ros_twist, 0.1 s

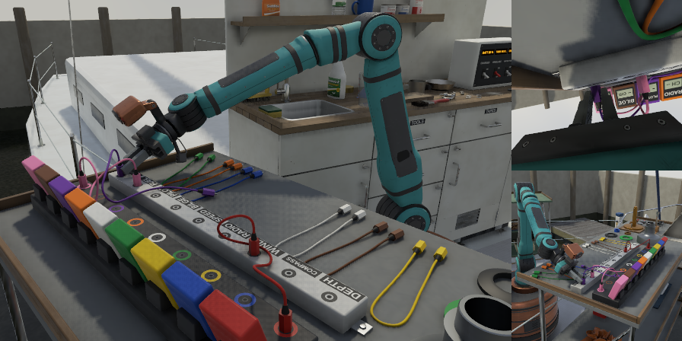R 668 -604 54, 83 -29 -47, 33 94 0, 16. Camera 1389 132 436, -83 -42 -37, -46 89 0

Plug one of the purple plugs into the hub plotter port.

twist: {linear: {x: 0.001, y: 0.001, z: 0.000}, angular: {x: 0.00, y: 0.00, z: 0.00}}
gripper: {position: 0.031}
